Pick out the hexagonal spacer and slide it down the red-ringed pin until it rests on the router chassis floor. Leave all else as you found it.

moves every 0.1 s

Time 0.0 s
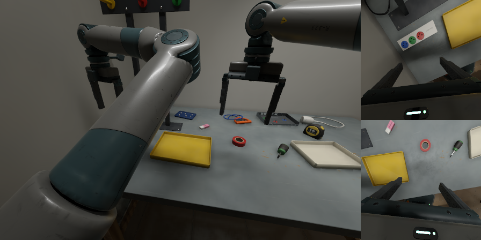C528 R553550358500600500587500451128e596498286 L429557387500600500588500452128e499502342

R500499498 L500499499
B501495495
B504483482
R503499498 L503497498 B508468466
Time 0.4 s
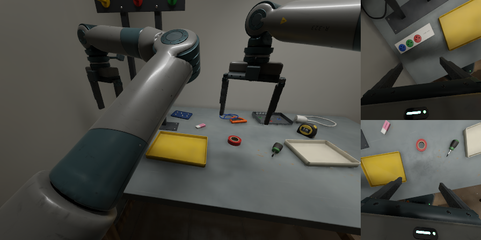C528 R554550358501600500587499452128e596498287 L429558387501600499588499452128e498502342

B510454452
B511446444
B511445443
B510452449
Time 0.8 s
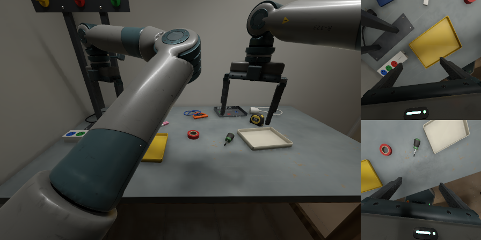C528 R553550358500600500587500451128e592498289 L429556387500600500587500452128e493502343

L495501499 B508464461
B505479477
B504493488
B510501487
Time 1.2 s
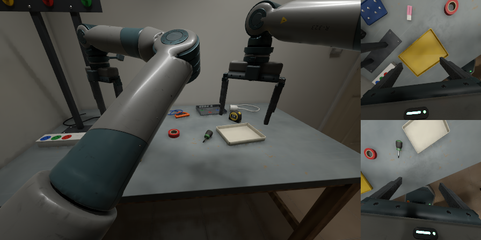C528 R552550358500600500587500452128e595498287 L428556387499600500588500452128e498502343

B521504477
B533504465
B542504454
B549504447
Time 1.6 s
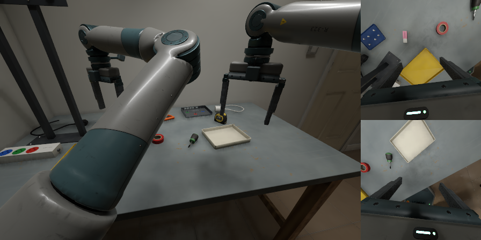C528 R554550359500600500587500451128e594499286 L429557388500600500587500452128e496502340

B552504443
B552504443
B549504445
B544504451
